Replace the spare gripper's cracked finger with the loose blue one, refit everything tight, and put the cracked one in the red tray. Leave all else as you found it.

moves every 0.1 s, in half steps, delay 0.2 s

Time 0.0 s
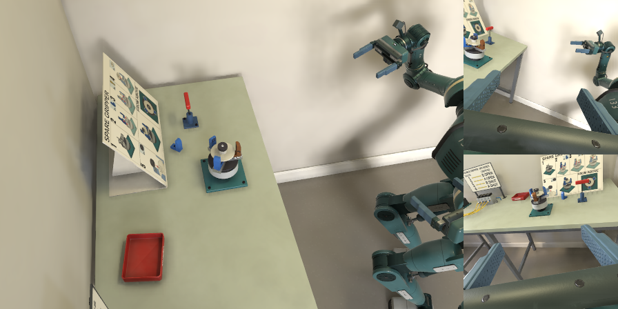C550 R609725537414524455454501589110e683777586 L614701394462522590591493540110e648763338

hold
R500496500 L500496500
R500488500e500488500 L500488500e500488500
R500476500e501474498 L500474500e500474500
R500462500e502462499 L500462500e499462502
R500452500e499454502 L500454500e500454500
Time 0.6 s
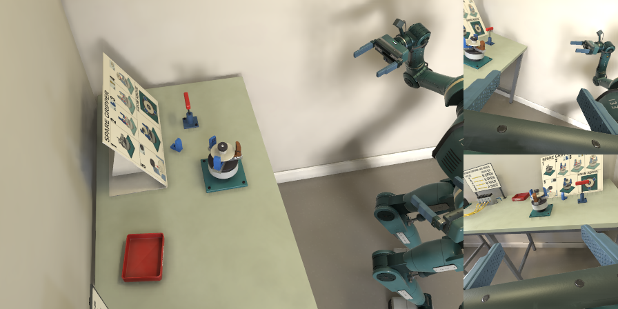C550 R609723537414524455454501589110e683776587 L614699394462522590591493540110e648762338

R500444500e495444505 L500446500e501444496
R500450500e495450503 L500448500e501448496
R500456500e498456501 L500454500e500456500
R500458500e500458500 L500458500e500458500
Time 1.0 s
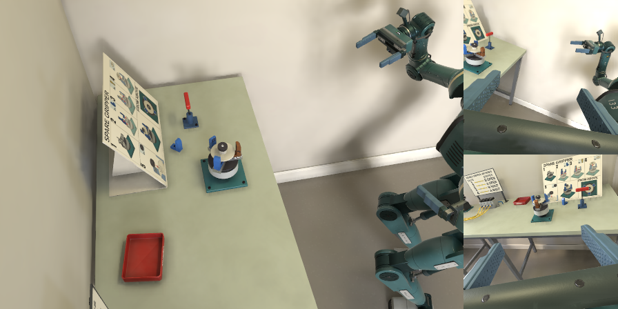C550 R609712537414524455454500589110e682766587 L614688394462522590591494540110e648752338

R500460500e502460499 L500460500e500460500
R500460500e502460499 L500460500e499460502
R500456500e500456500 L500456500e500456500
R500454500e499456502 L500456500e500456500
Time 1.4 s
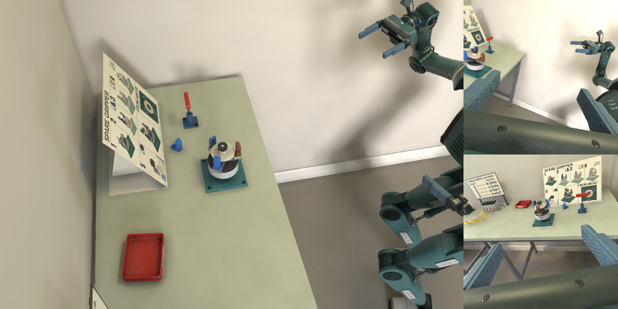C550 R609704537414524455454501589110e682757587 L614679394462522590591493540110e648743338

R500458500e500458500 L500458500e500458500
R500458500e500458500 L500458500e500458500
R500460500e500460500 L500460500e500460500
R500462500e500462500 L500462500e500462500
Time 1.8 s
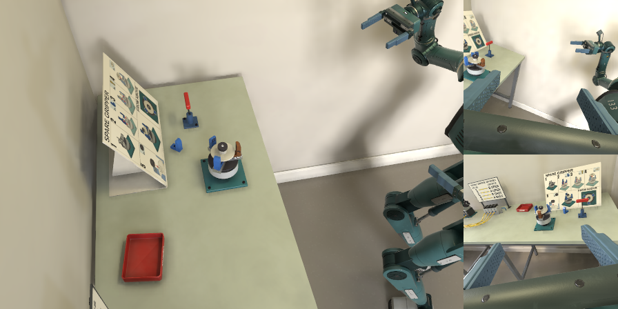C550 R609694537414524455454501589110e682748587 L614670394462522590591493540110e648734338

R500464500e501464498 L500464500e499464502
R500466500e503466497 L500466500e499466502
R500472500e507472496 L500472500e499474504
R500484500e505484497 L500484500
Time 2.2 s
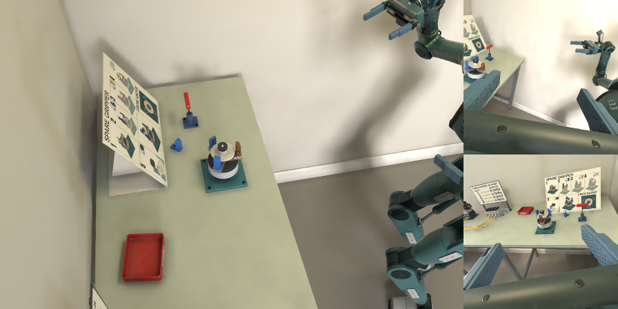C550 R609686537414524455454501589110e682740587 L614662394462522590591494540110e648725338

hold
hold
hold
hold
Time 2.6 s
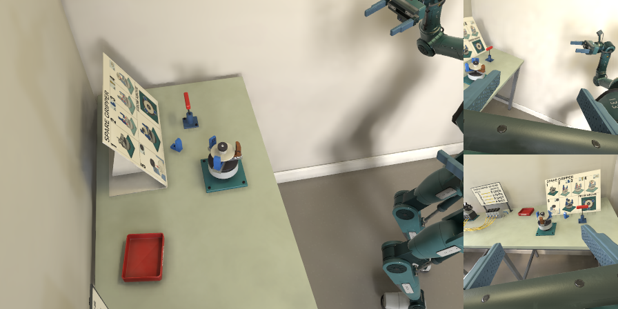C550 R609684537414524455454501589110e683736586 L614659394462522590591493540110e647722339

hold
L500500500 B502500500
B509502501
B519503502
B529505503
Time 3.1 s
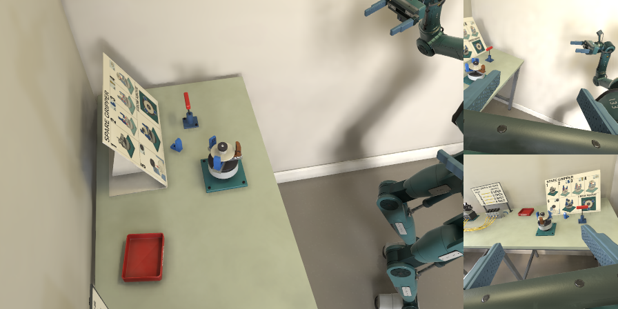C550 R609683537414524455454500589110e683736587 L614659394462522590591494540110e647722338

B539507504
B547509504
B554510505
B560511506
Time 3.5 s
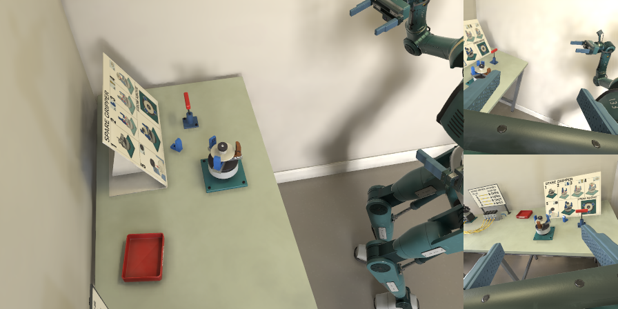C550 R595683537414524454453500588110e671736587 L601659394461522590591494541110e637722339

B564511506
B567512506
B569513507
B569513507
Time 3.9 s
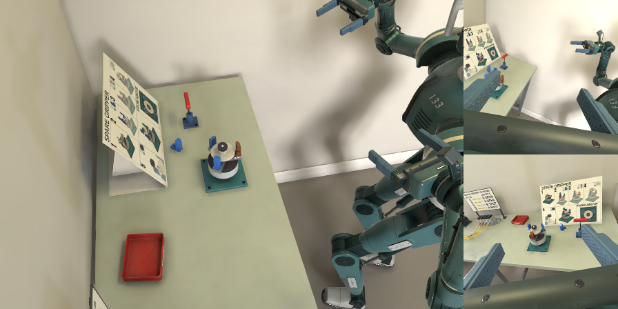C550 R567683537415524453451500587110e644736588 L576659394460522589590494542110e614722339

B568512507
B564511506
B560511506
B554510505
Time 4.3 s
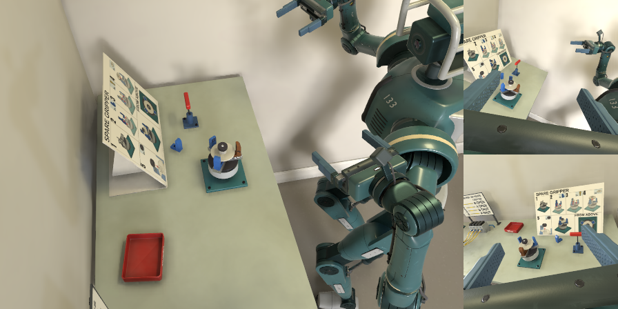C550 R536684536416524451450501586110e612736589 L547659393458522588589493544110e587722340

B548509505
B540507504
B531506503
B520504502
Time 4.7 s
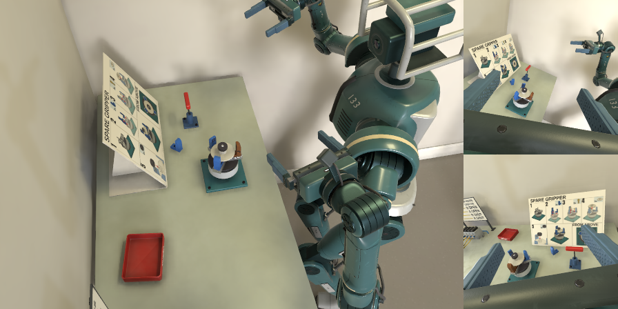C550 R512684535417524450448501586110e586736589 L526659392457522587589493546110e565722339

B510502501
hold
hold
hold
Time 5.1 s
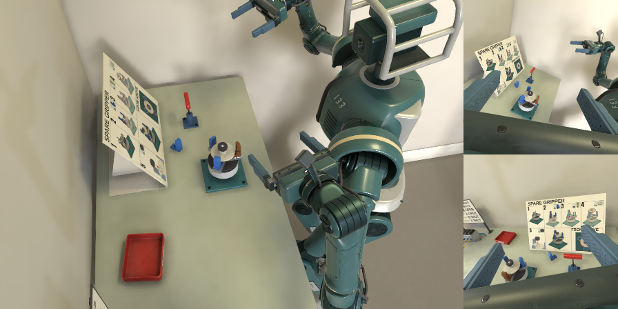C550 R504683534417524449448501585110e575736589 L519659392456522587589493546110e556722339

hold
hold
hold
hold
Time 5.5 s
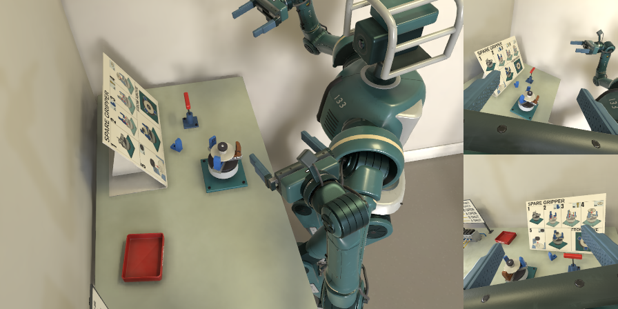C550 R505683534417524449448500585110e575736589 L519659392456522587589494546110e556722339

E494510
E478535
E458568
E441596
E435606
E441595
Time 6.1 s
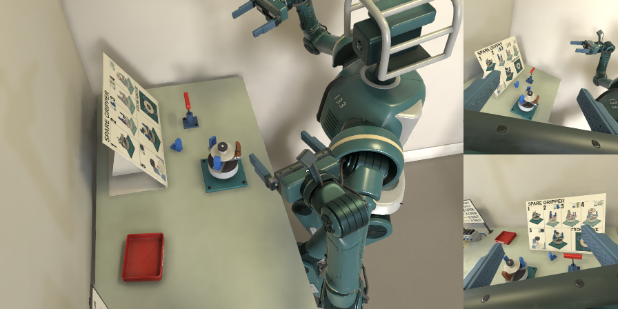C550 R505683534417524449448500585110e575736589 L519659392456522587589494546110e556722339

E460565
hold
hold
hold
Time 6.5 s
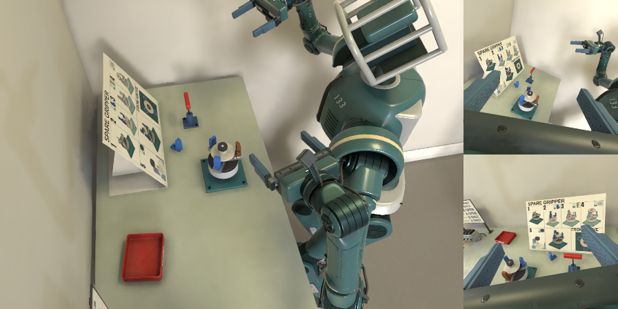C550 R504683534417524449448501585110e575736589 L519659392456522587589493546110e556722339

hold
hold
hold
R490504482486496488460 L482506490512502484460
R477508458472490472460 L460514481523502464460
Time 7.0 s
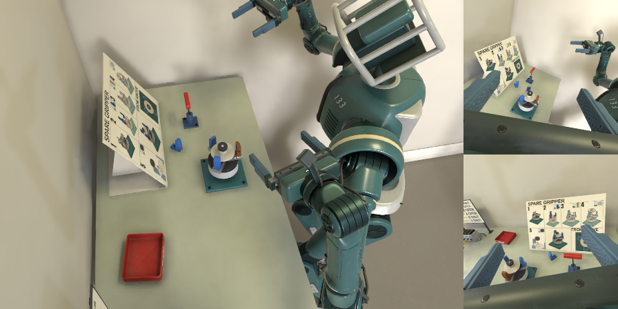C550 R504683534417524449448500585110e575736589 L519659392456522587589493546110e556722339

R463512425457484453460 L438528469535502441460
R458514401449480437460 L425540465541500429460
R464516385453480429460e397480450 L424552471541498425460
R472518380463482427461e399480440 L430560483537498425460
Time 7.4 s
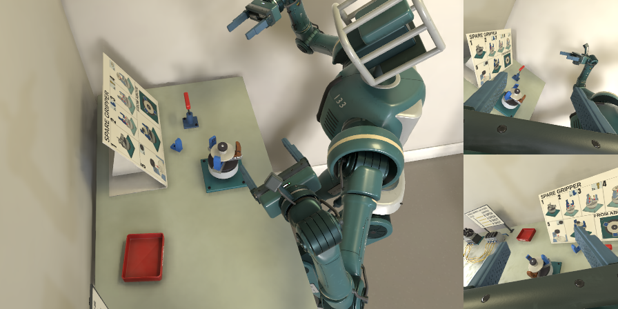C550 R499685523429530436445533577088e568734587 L510663388464517592582459540087e557724340

R480522378473486426500 L438568501529498430463
R490528378481490426500 L444572515523500434500
R498536380491494426500 L451576535515502438500
R502542384501498426500 L455578553509506442500
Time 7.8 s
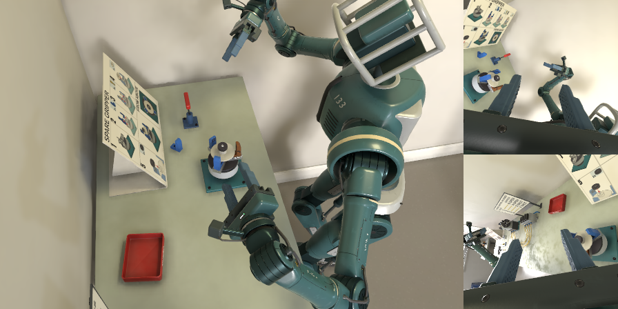C550 R494689498457542420468575557052e547729575 L495677385470511595547415525051e559728340

R508552390511504426500 L461578573501510448500
R513556402519510432500 L469574582495512456500
R511548430519512450500 L481554570492510470500e490448486
R507536460516512468500 L491532548492506484500e492450488
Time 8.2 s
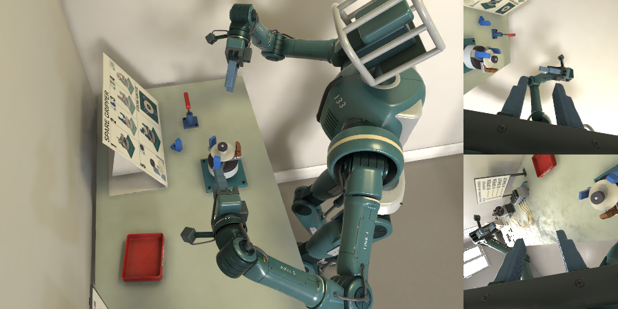C550 R494699475485561422511580559044e533722561 L486693398481517597509402519036e560726339

R506528476512510478500 L497520536492506492500e494452490
R504526478512510480500 L497518534492506492500e496446490
R504526476512510480500 L494520532492506492500e488444494
R504528478514510480500 L494520532494504492500e484472500
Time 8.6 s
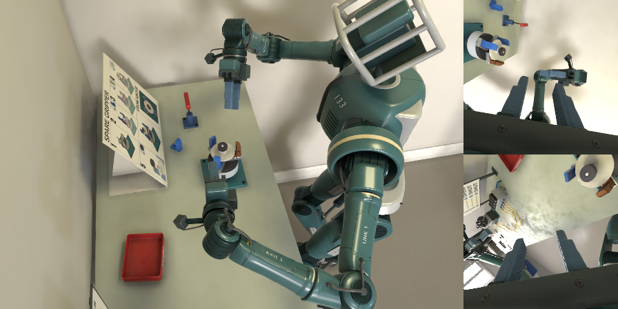C550 R496707465495571430534567566044e527718552 L484701408489524596498403524036e558716337

R504536478518514478500 L495526540490506492500e462520515
R502552476528524472500 L495538556482510490500e438558531
R500566476534530467500 L495544570476512490500e423560543
R494574484542540467500 L497554576466514495500
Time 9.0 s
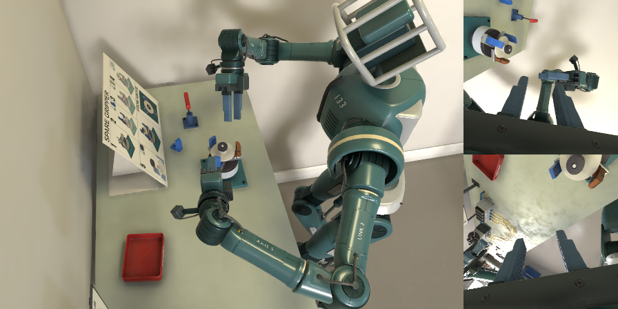C550 R497714461501579439551552569044e525716546 L483706416495531595493405531036e554711337

R486584500552554469500e485466460 L499566584454514499500
R472584518556566477500e488454470 L495578576442512507500
R459576539556574487500e490444476 L489582552434510517500
R457556547550568497500e494452480 L480580516428504529500
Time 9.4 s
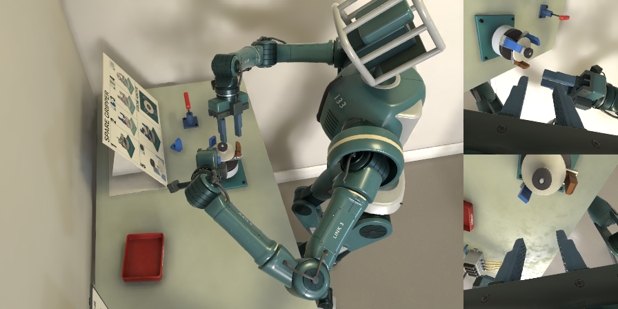C550 R495731458506594467581514557044e522712538 L482719432505557582494418557036e537721347

R463536545538554503500e496458486 L466574479425496539500
R474518530524534506500e498468490 L453560439425488549500
R488504514510516504500e500480498 L443540403427480555500e500486496
R498500502 L446520393439478551500e522480474
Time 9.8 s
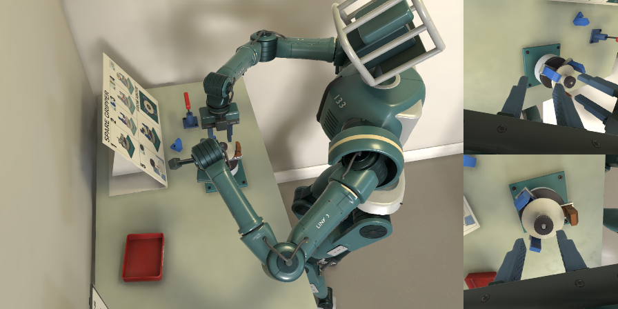C550 R487741467501600497598500518044e520702533 L476735433489590542507458591036e525719357

R500500500 L459504407459482539500
L477498438476490524500
L492500472490496510500
L498500494496498504500
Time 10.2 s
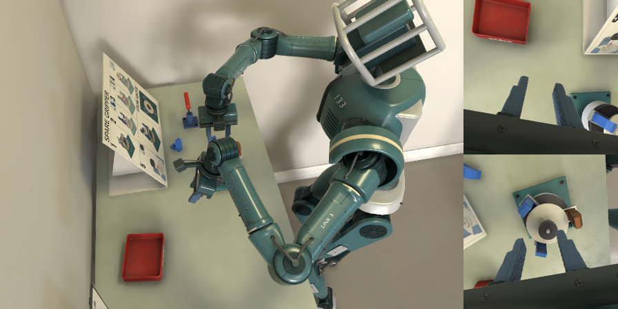C550 R486742468500600500599500514044e520699533 L467738413457590503502497600036e528715353

L500500500
L500500500500500500500
R502502500
R506508500
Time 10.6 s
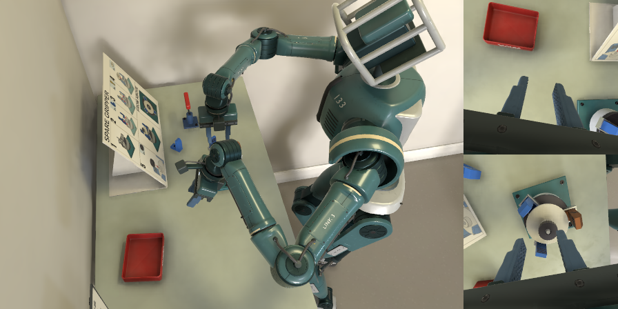C550 R486742468500600500599500515044e520699533 L467738411454589500500500600036e529714351

R510518500500502500500
R514528500500508500500
R512532500500516500500
R508532502500526500500
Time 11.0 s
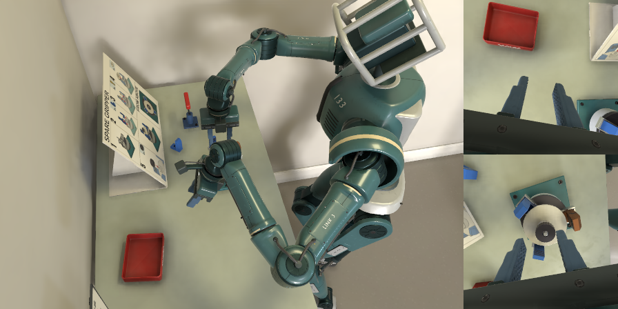C550 R487744468500600500599500514044e520700534 L466738411454589500501500600036e529714351

R504528500500526500500
R502520500500520500500
R500510500500512500500
hold
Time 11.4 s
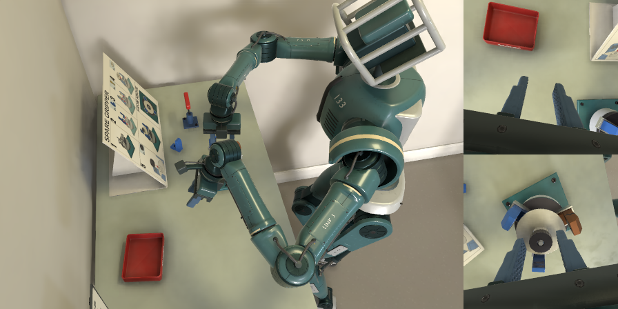C550 R489750468500600500600500497044e521704535 L466738411454589500500500600036e529714351

hold
R500500500500500498473
hold
hold
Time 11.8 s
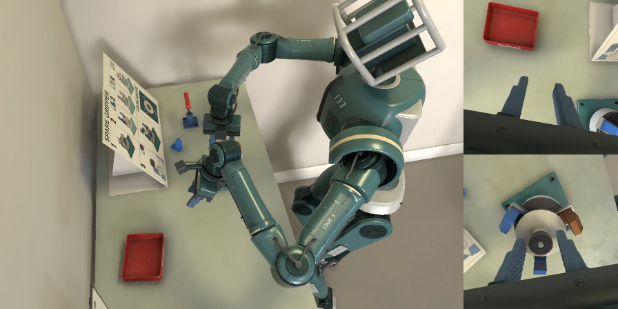C550 R489751468500600500600500493044e521704535 L466738411454589500500500600036e529714351

hold
hold
hold
hold
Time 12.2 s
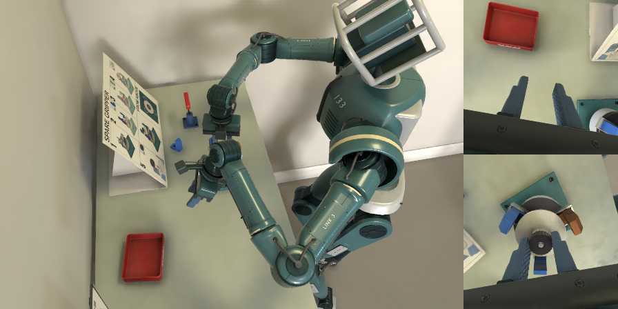C550 R489751468501600500600499493030e521704535 L466738411454589500501500600036e529714351

hold
R500500500500452500500
R500500500500402500500
R500500500500380500500
R500500500500380500500
R500500500500380500500
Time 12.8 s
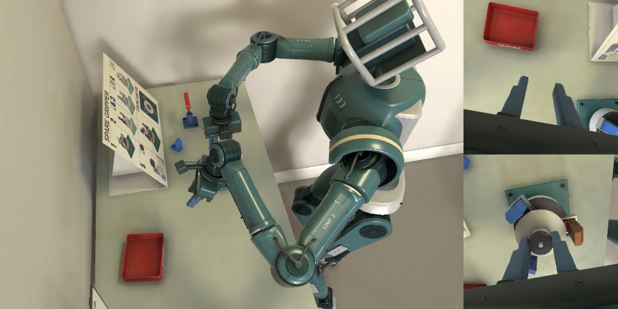C550 R489751468500600500593500537030e521704535 L466738411454589500501500600036e529714351

R500500500500380500500
R500500500500380500500
R500500500502378500500
R500500500502378500500
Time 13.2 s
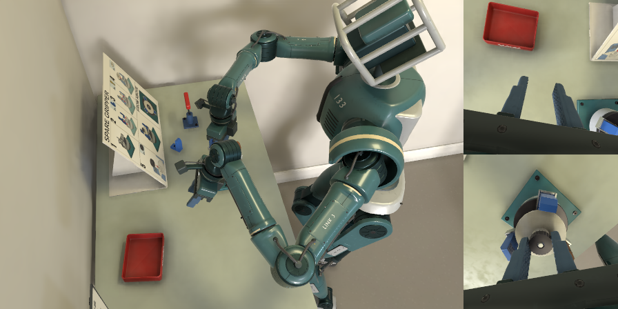C550 R489751468500600500532500595030e521703535 L466738411454589500501500600036e529714351

R500500500502380500500
R500500500500380500500
R500500500500380500500
R500500500500380500500
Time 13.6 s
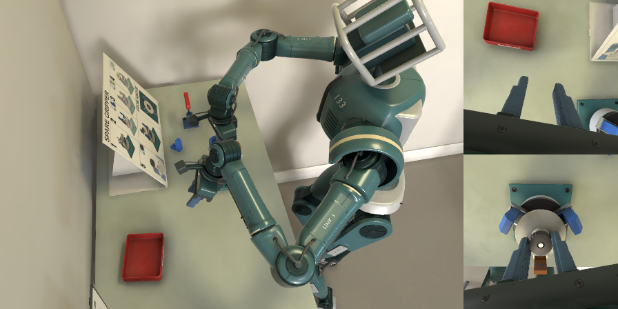C550 R489751468500600500447500585029e521702535 L466738411454589500501500600036e529714351

R500500500502380500500
R500500500502380500500
R500500500500380498500
R500500500500380498500
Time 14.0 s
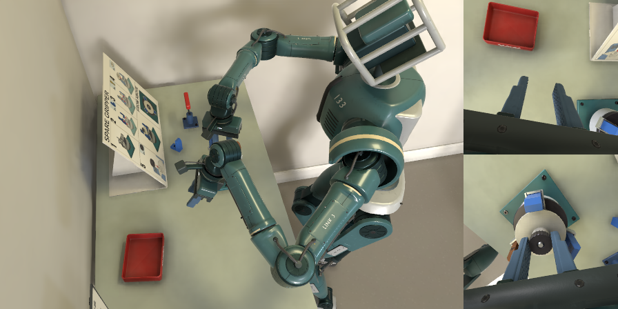C550 R489751468500600500401500514029e521701536 L466738411454589500500500600036e529714351

R500500500500380500500
R500500500500380500500
R500500500502378500500
R500500500502378500500
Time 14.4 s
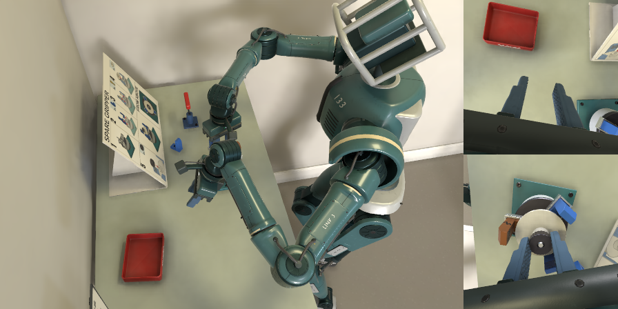C550 R489751468500600500425500434029e521701536 L466738411454589500501500600036e529714351

R500500500502380500500
R500500500502380500500
R500500500502380500500
R500500500502380500500
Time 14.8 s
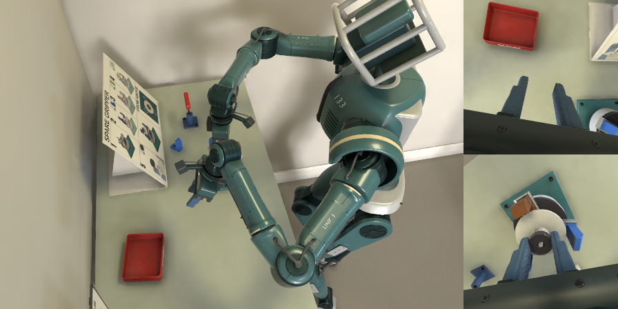C550 R489751468500600499503499400029e521700536 L466738411454589500501500600036e529714351

R500500500502386500500
R500500500502428500500
hold
R500500500502496500500
